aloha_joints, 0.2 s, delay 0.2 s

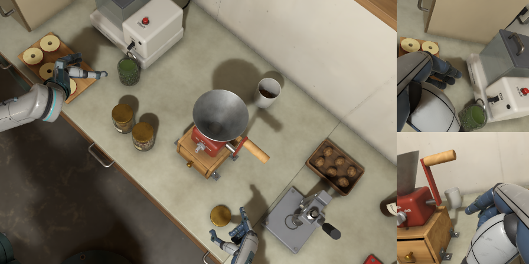R joints 140 63 34 118 -10 0 -7, 574 -102 179, 16 83 -53, 98 -5 21, 54, tips 15 -2 122, 16 99 120, 6 36 87, -9 32 78, -18 32 70. L joints 132 90 72 116 21 104 -66, 546 464 271, 86 -8 -50, 11 -94 34, 93, tips 15 10 122, 21 -103 119, 4 -105 123, -13 -106 119, -28 -102 98. Torso joints 772. Camera 361 -75 1195, 29 20 -93, 75 -65 10
[2.307, 1.568, 1.265, 2.023, 0.369, 1.823, -1.157, 1.00, 0.015, 0.010, 0.122, 0.021, -0.103, 0.119, 0.004, -0.105, 0.123, -0.013, -0.106, 0.119, -0.028, -0.102, 0.098, 2.438, 1.104, 0.592, 2.051, -0.174, 0.003, -0.121, 0.58, 0.015, -0.002, 0.122, 0.016, 0.099, 0.120, 0.006, 0.036, 0.087, -0.009, 0.032, 0.078, -0.018, 0.032, 0.070, 0.772]

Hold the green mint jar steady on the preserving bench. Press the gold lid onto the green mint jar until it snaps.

[2.218, 1.610, 1.157, 1.958, 0.378, 1.491, -1.224, 1.00, 0.015, 0.010, 0.122, 0.021, -0.103, 0.119, 0.004, -0.105, 0.123, -0.013, -0.106, 0.119, -0.028, -0.102, 0.098, 2.288, 0.928, 0.647, 1.817, -0.137, -0.294, -0.105, 0.58, 0.015, -0.003, 0.122, 0.015, 0.097, 0.120, 0.006, 0.036, 0.087, -0.009, 0.032, 0.078, -0.017, 0.033, 0.071, 0.772]
